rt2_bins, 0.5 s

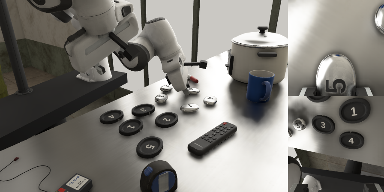R 627 -177 207, -11 38 -92, -24 -91 -34, 64. L 708 150 18, 39 15 -91, 35 -94 0, 44. Camera 1041 -657 387, -50 76 -42, 84 53 -4

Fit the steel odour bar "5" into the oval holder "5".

0 130 135 125 129 137 121 51 127 126 148 128 128 119 137
